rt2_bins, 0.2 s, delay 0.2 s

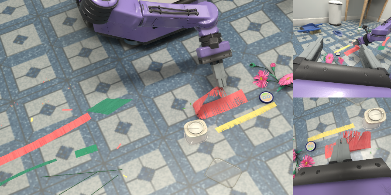R 559 24 97, 70 -10 -70, -13 -99 0, 1. L 403 337 280, 74 -67 -7, -68 -73 -9, 94. Camera 1320 -457 1244, -57 18 -80, 41 91 -9

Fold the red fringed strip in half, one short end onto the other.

0 128 143 112 126 127 128 255 128 128 128 128 128 128 0
